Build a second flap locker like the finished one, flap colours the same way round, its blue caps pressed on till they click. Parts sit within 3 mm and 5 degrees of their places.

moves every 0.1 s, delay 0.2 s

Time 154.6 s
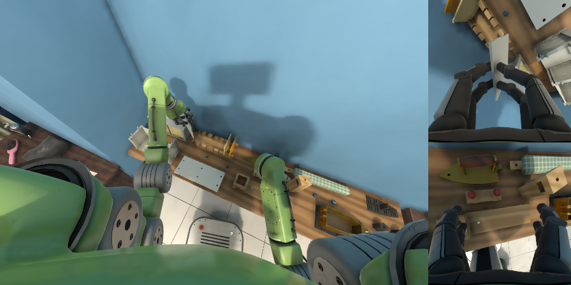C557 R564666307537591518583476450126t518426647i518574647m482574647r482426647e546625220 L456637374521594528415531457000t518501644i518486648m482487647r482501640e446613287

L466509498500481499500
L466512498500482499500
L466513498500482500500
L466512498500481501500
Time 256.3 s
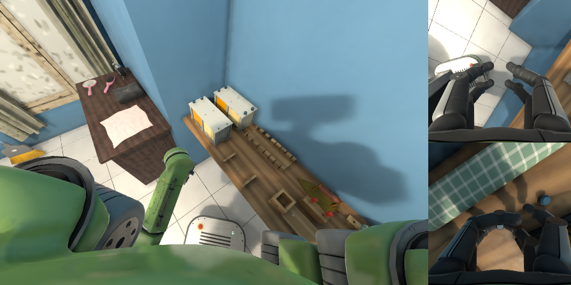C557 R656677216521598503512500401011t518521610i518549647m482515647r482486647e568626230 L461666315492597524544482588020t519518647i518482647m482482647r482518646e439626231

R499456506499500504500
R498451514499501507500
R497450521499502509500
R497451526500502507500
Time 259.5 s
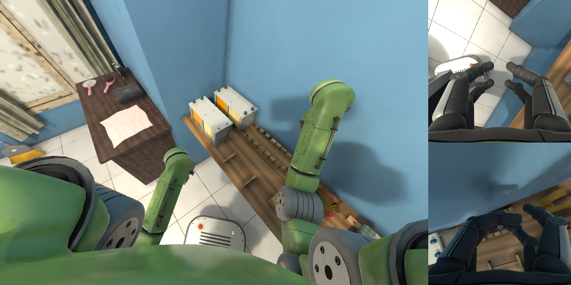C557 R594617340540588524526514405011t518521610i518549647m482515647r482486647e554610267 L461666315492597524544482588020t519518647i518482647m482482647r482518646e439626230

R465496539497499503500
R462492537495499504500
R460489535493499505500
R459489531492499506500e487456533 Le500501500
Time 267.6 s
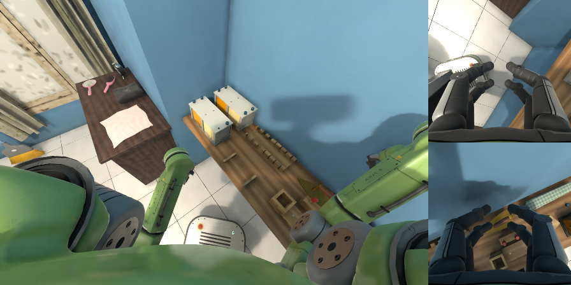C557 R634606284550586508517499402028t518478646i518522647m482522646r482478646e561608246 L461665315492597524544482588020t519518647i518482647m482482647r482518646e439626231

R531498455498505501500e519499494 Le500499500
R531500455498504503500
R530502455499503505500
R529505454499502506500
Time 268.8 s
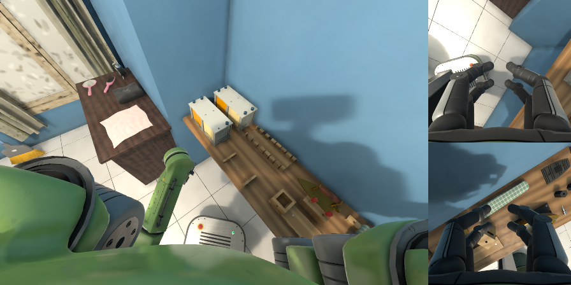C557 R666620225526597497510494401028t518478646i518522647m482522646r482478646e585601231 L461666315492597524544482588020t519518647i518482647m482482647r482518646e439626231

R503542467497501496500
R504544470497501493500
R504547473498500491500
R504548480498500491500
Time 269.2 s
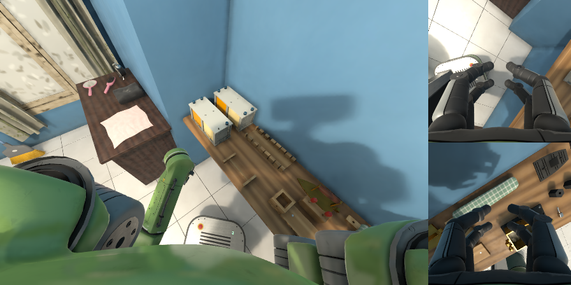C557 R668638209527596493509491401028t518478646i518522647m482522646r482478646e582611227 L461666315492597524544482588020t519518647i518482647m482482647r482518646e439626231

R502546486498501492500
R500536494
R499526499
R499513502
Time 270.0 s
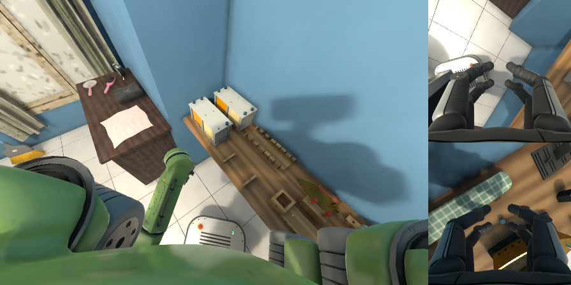C557 R670663201538592490507487401028t518478646i518522647m482522646r482478646e574624227 L461666315492597524544482588020t519518647i518482647m482482647r482518646e439626231

hold
R498499501
hold
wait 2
Rt500510500i500508501m500508501r500507500
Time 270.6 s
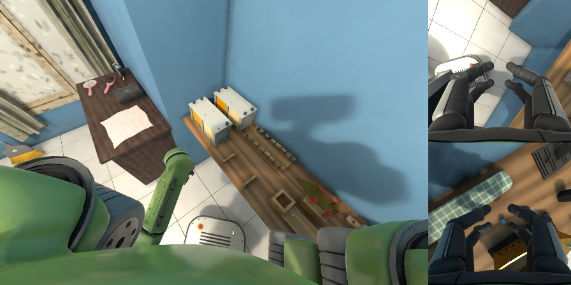C557 R670663201538592490507487401028t518478646i518522647m482522646r482478646e574624227 L461666315492597524544482588020t519518647i518482647m482482647r482518646e439626231

Rt500518494i500511502
Rt500519491m500508500r500507499
Rt500518490i500509501m500507500r500508499
Rt500515491i500508500m500507500r500508499
Rt500513492i500507499m500508500r500508498
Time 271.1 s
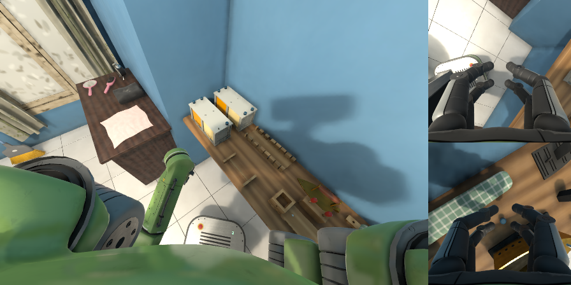C557 R670663201538592490507487401019t518497640i518532649m482530647r482485646e574624227 L461666315492597524544482588020t519518647i518482647m482482647r482518646e439626231

Rt500512492i500507499r500508497
Rt500511493i500507499r500507498
Rt500509494i500508499
Rt500506494i500508499
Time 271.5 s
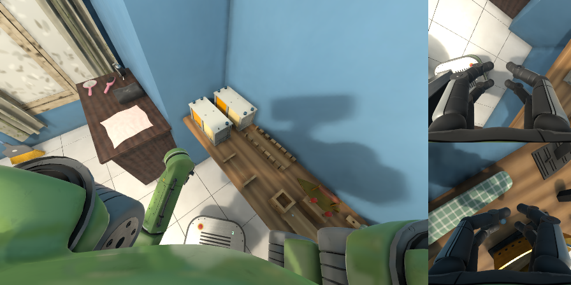C557 R670663201538592490507487401011t518514629i518541648m482538647r482494644e574624227 L461666315492597524544482588020t519518647i518482647m482482647r482518646e439626231

Rt500502496
Rt500499500
R499500500t500498500
R498504501
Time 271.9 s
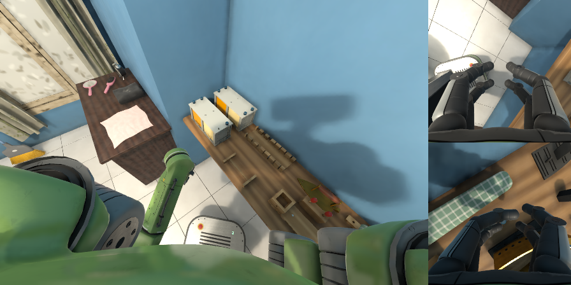C557 R670663201538592490507487401012t518521623i518549647m482539647r482498643e574624227 L461666315492597524544482588020t519518647i518482647m482482647r482518646e439626231

R497509502t500499499
R497515502t500500499
R498519501t500500498
R499521501t500501498
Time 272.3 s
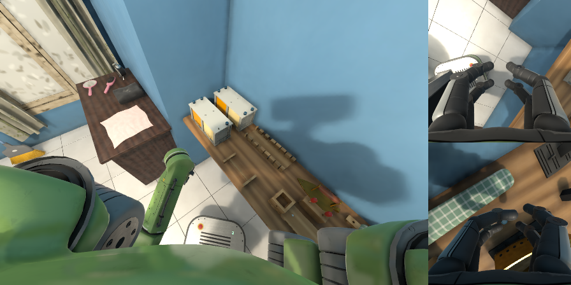C557 R670667201538592490507487401014t518519623i518549647m482539647r482498643e573625227 L461666315492597524544482588020t519518647i518482647m482482647r482518646e439626231

R499521500t500501498
R499517500t500501497
R499512499500500499500
R499506498t500501497
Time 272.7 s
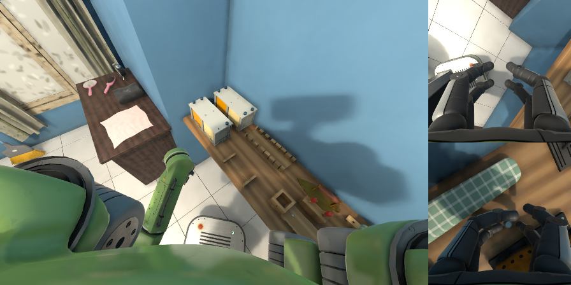C557 R669675202538592491507487401013t518520620i518549647m482539647r482498643e572628227 L461666315492597524544482588020t519518647i518482647m482482647r482518646e439626231

Rt500501497
R499500499t500501497
Rr500499500
hold
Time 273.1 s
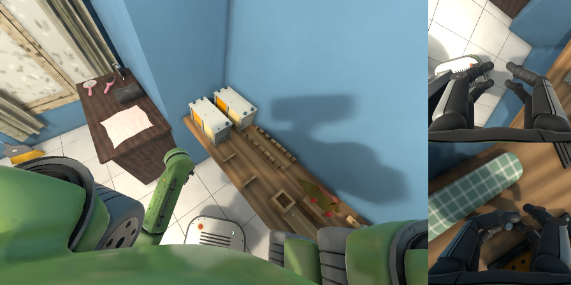C557 R670678201539592491507487401011t518522615i518549647m482539647r482498643e572629227 L461666315492597524544482588020t519518647i518482647m482482647r482518646e439626231

Rt500500499r500498500
Rt500500498
Rt500499499
Rt500499499m500491500r500501499
Rt500500498r500503498
Rm500491500r500504499
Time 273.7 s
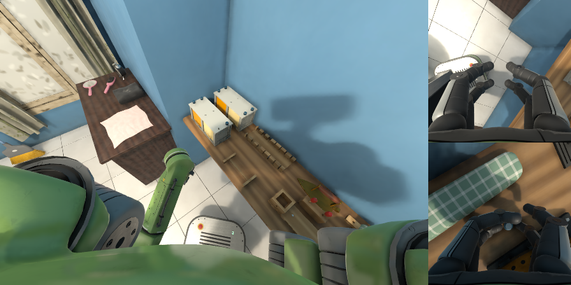C557 R669678201539592491507487401012t518521613i518549647m482537647r482497642e571629227 L461666315492597524544482588020t519518647i518482647m482482647r482518646e439626231

Rt500500498m500491499r500502500
Rm500490499
Rm500490498r500499500
Rm500490498
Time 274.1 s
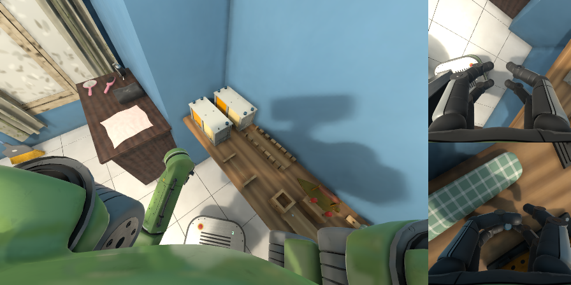C557 R670678201539592490507487401012t518521611i518549647m482530647r482499642e572629227 L461666315492597524544482588020t519518647i518482647m482482647r482518646e439626231

Rm500490498
Rt500501501m500490498r500503498
Rr500506498
Rt500501502r500508497
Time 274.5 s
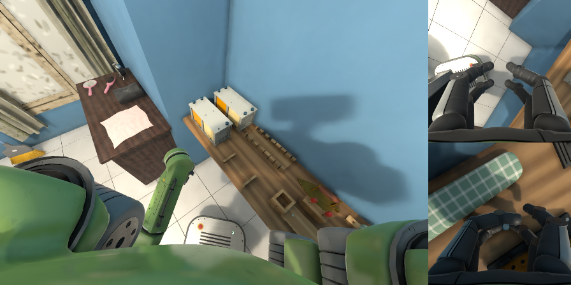C557 R670678201539592490507487401012t518521611i518549647m482526647r482497642e572629227 L461666315492597524544482588020t519518647i518482647m482482647r482518646e439626231

Rt500500502m500492498r500507497
Rt500500501r500508497
R500495500
R500486500
R500472501500500500500
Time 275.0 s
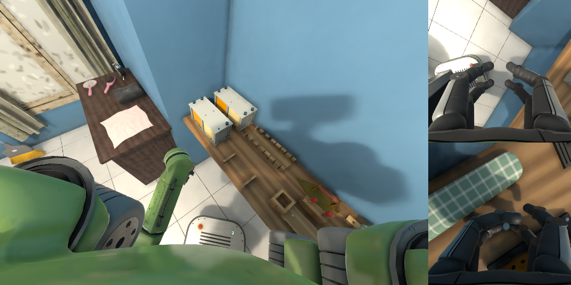C557 R669678201538592491507487401011t518522613i518549647m482526647r482497643e572628227 L461666315492597524544482588020t519518647i518482647m482482647r482518646e439626231

R499460504500500502500
R499453509501500505500
R499450516501501508500
R498450522501501509500
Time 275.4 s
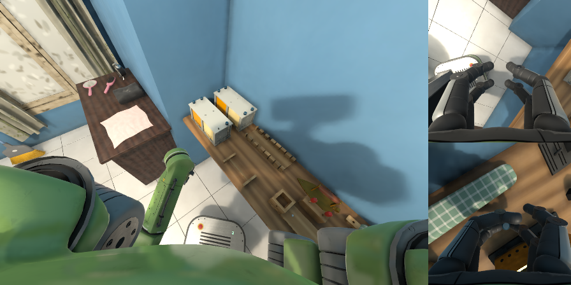C557 R669665202537593491507487401011t518522613i518549647m482526647r482497643e575623227 L461666315492597524544482588020t519518647i518482647m482482647r482518646e439626231

R496450524502501509500
R495450525502502508500
R494451527503503506500
R493453530503503503500e505467508 Le500501500
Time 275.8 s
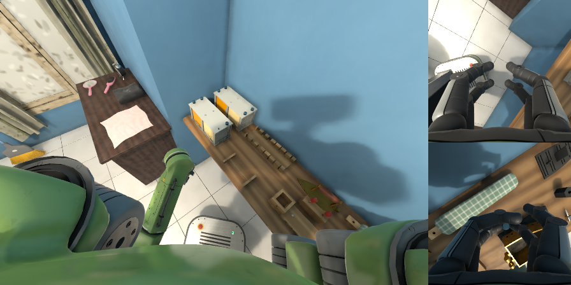C557 R668646210527596492507490401011t518522613i518549647m482526647r482497643e581614228 L461666315492597524544482588020t519518647i518482647m482482647r482518646e439626231

R491457532503503499500e499475510 Le500502500
R488461536503503496500
R486465539503502493500
R484467541503501491500e486501513
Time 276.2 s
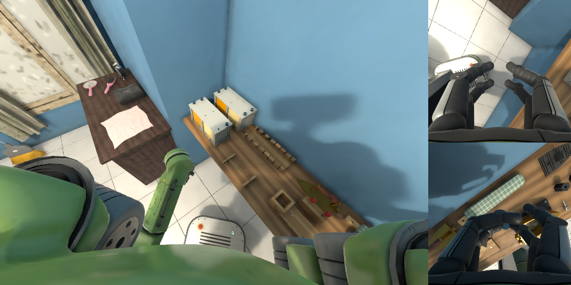C557 R666628223523597495503494400011t518522613i518549647m482526647r482497643e583603232 L461667315492597524544482588020t519518647i518482647m482482647r482518646e439628231

R482471543503500490500e487510514 Le500502501
R480476544502500489500
R479479545501499489500
R477483546501497489500
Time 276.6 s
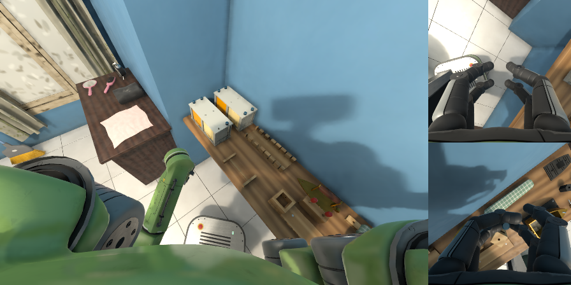C557 R659610243538593498500497400011t518522613i518549647m482526647r482497643e576603239 L461666315492597524544482588020t519518647i518482647m482482647r482518646e439627231

R475486546500496490500
R473489546500496492500
R473492546499495494500
R472495545499494495500
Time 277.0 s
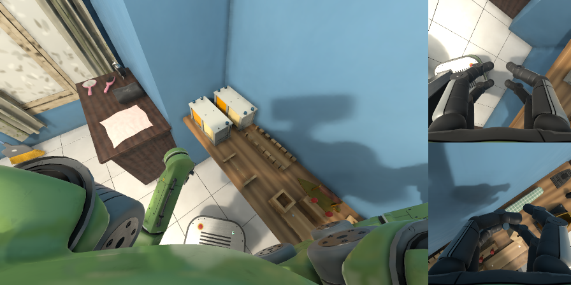C557 R650603263552585499504497400011t518522613i518549647m482526647r482497643e568607245 L461666315492597524544482588020t519518647i518482647m482482647r482518646e439627231

R471497545499493496500
R470499544499493497500
R469501543499493498500
R468502543499492499500
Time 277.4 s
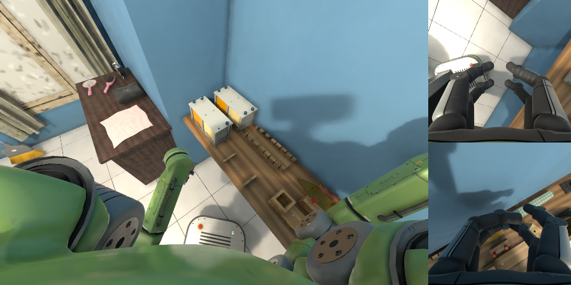C557 R638601283559581503512494401011t518522613i518549647m482526647r482497643e561608249 L461666315492597524544482588020t519518647i518482647m482482647r482518646e439627231

R468503542499492500500
R468505542500492501500
R468507541500491502500
R467508540500490503500
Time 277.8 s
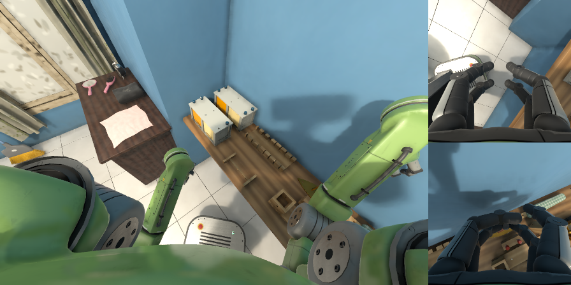C557 R625602302559580507523492403011t518522613i518549647m482526647r482497643e557607254 L461666315492597524544482588020t519518647i518482647m482482647r482518646e439627231

R467509540500491504500
R467510539499491504500
R466510539499491504500
R465508539499492505500
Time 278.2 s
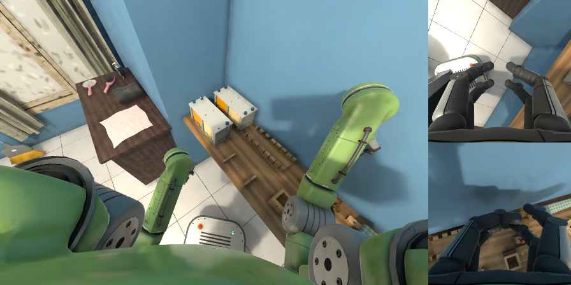C557 R611606321555583514536492407011t518522613i518549647m482526647r482497643e555606260 L461666315492597524544482588020t519518647i518482647m482482647r482518646e439627231

R465505538499493505500
R463503537498493504500e494495527 Le500499500
R462501537498493504500
R461499535498494504500
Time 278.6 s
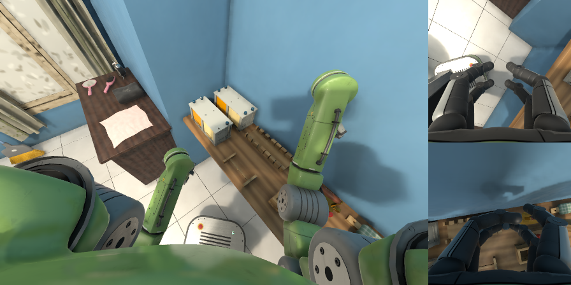C557 R595610338547586517547492412011t518522613i518549647m482526647r482497643e552603270 L461666315492597524544482588020t519518647i518482647m482482647r482518646e439626230

R459498532497495503500e487481522
R456499530497495502500e485479518 Le500502500
R455501528498496501500e483480516 Le501506501
R455506525499496501500e483486515 Le501506501
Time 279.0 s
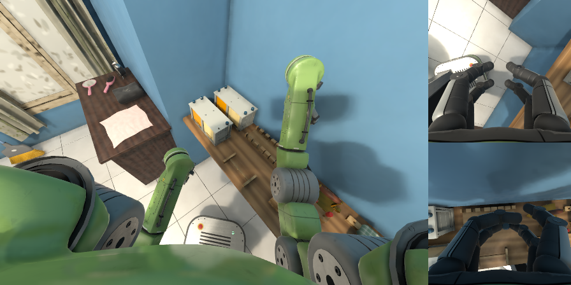C557 R578611354542589516554490417011t518522613i518549647m482526647r482497643e547597280 L461667314492597524544482588020t519518647i518482647m482482647r482518646e439627230

R453508523499495501500
R452511519499495501500
R452513516499495502500
R451514512499495502500
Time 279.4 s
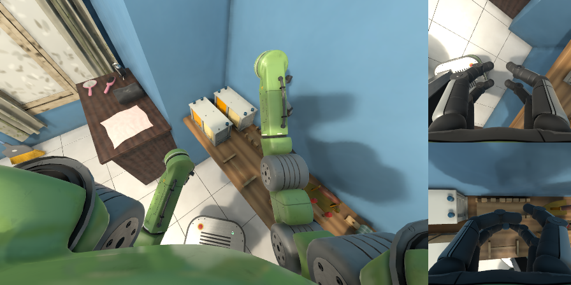C557 R558614365541590516559487421011t518522613i518549647m482526647r482497643e539592287 L461667314492597524544482588020t519518647i518482647m482482647r482518646e440629230

R450515509500495502500
R450515506500495502500
R451516504499496501500
R451518503499496501500
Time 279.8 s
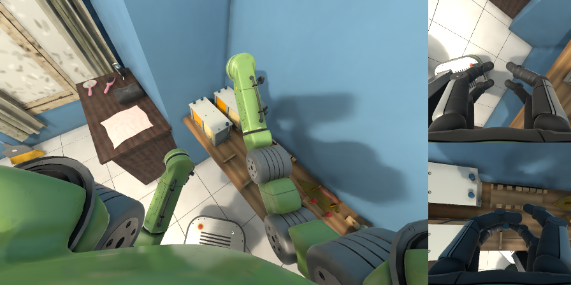C557 R536621371538591517565487425011t518522613i518549647m482526647r482497643e529593291 L462667314492597524544482588020t519518647i518482647m482482647r482518646e440629230

R451519502500495501500
R452521502500495501500
R455523502500495501500
R467524501
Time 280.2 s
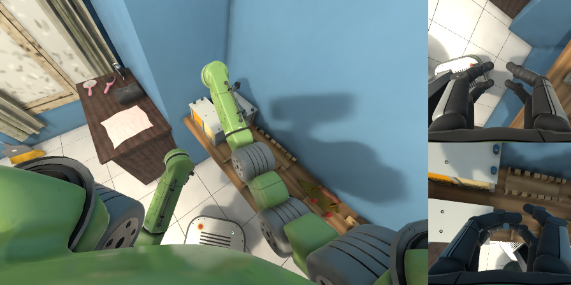C557 R514629373536592518570486430011t518522613i518549647m482526647r482497643e519595294 L462667314492597524544482588020t519518647i518482647m482482647r482518646e440629230

R485523500501498501500
R498517499
R502508498
hold
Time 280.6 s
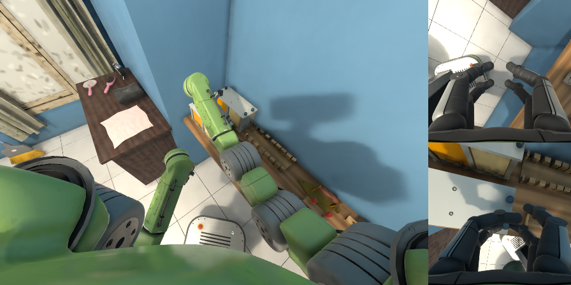C557 R503639374535592519573486433011t518522613i518549647m482526647r482497643e515598294 L462667314492597524544482588020t519518647i518482647m482482647r482518646e440629230

hold
hold
hold
hold
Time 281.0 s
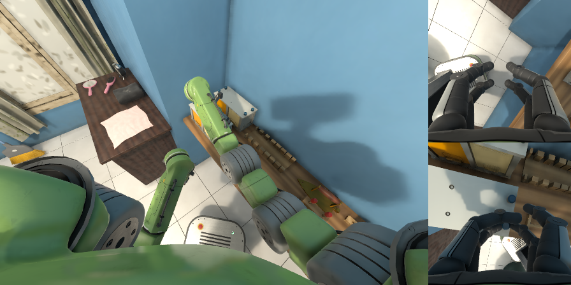C557 R502641374535592519573487433011t518522613i518549647m482526647r482497643e515599294 L462667314492597524544482588020t519518647i518482647m482482647r482518646e440629230

R503499498
hold
hold
hold
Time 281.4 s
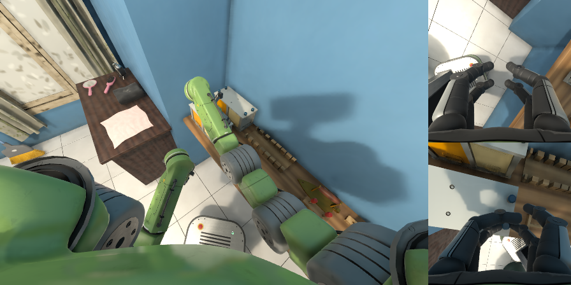C557 R503641373535592519573487433011t518522613i518549647m482526647r482497643e516599294 L462667314492597524544482588020t519518647i518482647m482482647r482518646e440629230

R500503497
R500507495
R501509496
R501508498
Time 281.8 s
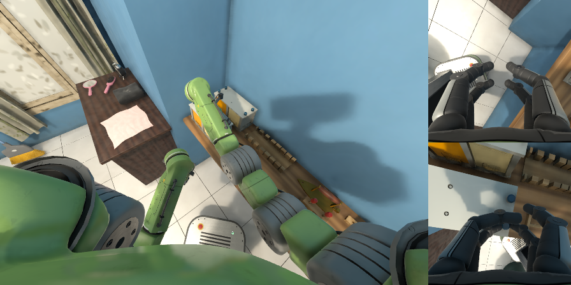C557 R503642373535592519573487433011t518522613i518549647m482526647r482497643e516600293 L462667314492597524544482588020t519518647i518482647m482482647r482518646e440629230

hold
R500500499
hold
hold
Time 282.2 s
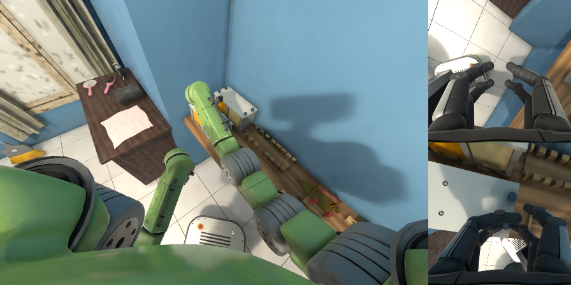C557 R503644373535592519573487433011t518522613i518549647m482527647r482498643e516602293 L462667314492597524544482588020t519518647i518482647m482482647r482518646e440629230

Rt500500499m500499500r500501499
Rm500499500
Rt500499500m500500499r500499500
Ri500502500m500501500r500499500
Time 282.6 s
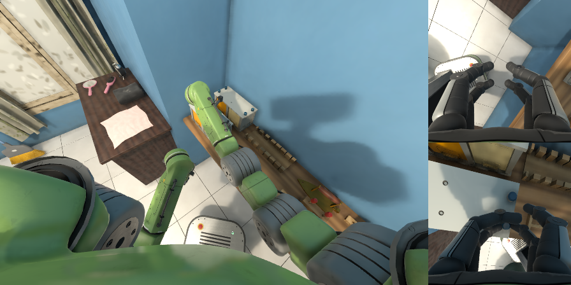C557 R503644373535592519573487433011t518522612i518549647m482528647r482497643e516602293 L462667314492597524544482588020t519518647i518482647m482482647r482518646e440629230

Rt500498501i500503500m500501500r500498500
Rt500497501i500504500m500502500r500497500
Rt500488514i500506500m500505500r500489502
Rt500470526i500511500m500510500r500479503
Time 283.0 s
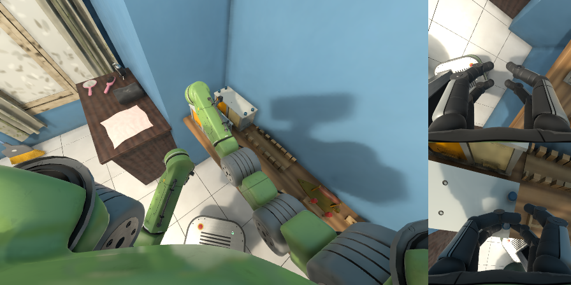C557 R503644373535592519573487433016t518520613i518552647m482529647r482495643e516602293 L462667314492597524544482588020t519518647i518482647m482482647r482518646e440629230

Rt500461526i500515500m500515500r500475503
Rt500462518i500517500m500517500r500469503
Rt500470509i500510500m500511500r500470502
Rt500481504i500502500m500504500r500471501
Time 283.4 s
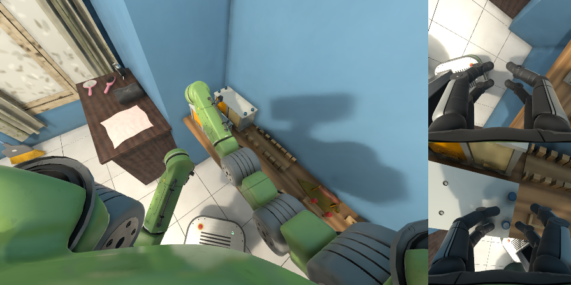C557 R503644373534592520573487433071t518482643i518568647m482543647r482477644e516601293 L462667314492597524544482588020t519518647i518482647m482482647r482518646e440629231

Rt500489501i500497500m500499500r500474501
R501504499t500495500i500496499m500497499r500478500
R501503499i500496500m500495500r500482501
R501491499i500496500m500495500
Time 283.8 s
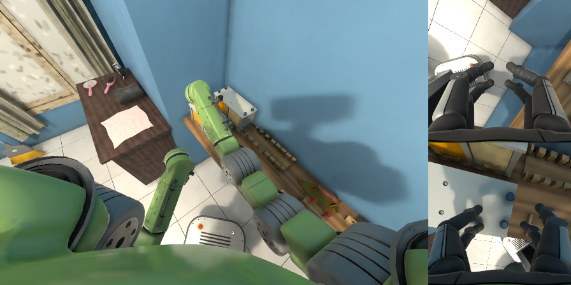C557 R503643373534592520573488433091t518462647i518569647m482547647r482458645e516601293 L462667315492597524544482588020t519518647i518482647m482482647r482518646e440629231

R501479499i500496500m500495500
R500480499i500496500m500496500r500504501
Ri500496500r500513501
Ri500496500r500515501
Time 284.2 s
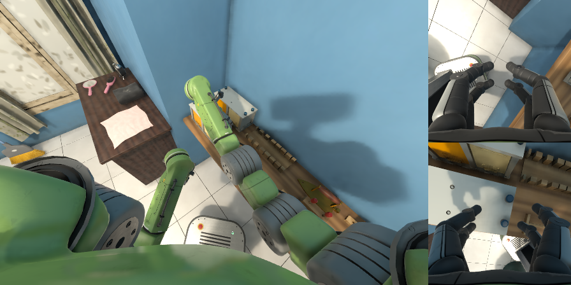C557 R503638373534592520573487433087t518461646i518564647m482542647r482444646e516599293 L462667314492597524544482588020t519518647i518482647m482482647r482518646e440629230

Ri500495500r500510500
Ri500495500
Ri500495500
Ri500496500
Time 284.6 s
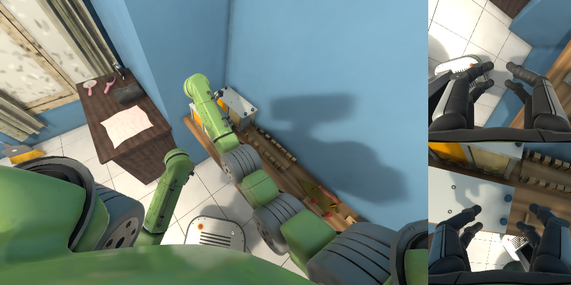C557 R503637372535592519573487433081t518461646i518558647m482540647r482459647e515598293 L462667314492597524544482588020t519518647i518482647m482482647r482518646e440629230

Ri500496500
Ri500495500
Ri500495500
Rt500503501i500495501m500498501r500502501
Rt500520504i500489504m500493504r500507504
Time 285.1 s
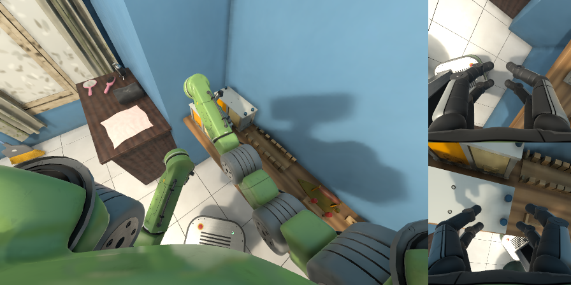C557 R503637372535592519573487433075t518461646i518551647m482540647r482460647e515598293 L462667314492597524544482588020t519518647i518482647m482482647r482518646e440629230

Rt500543502i500476508m500483508r500517508
Rt500560492i500469508m500477507r500523508
R501499499t500558482i500471505m500477504r500523505
Rm500484501r500516501
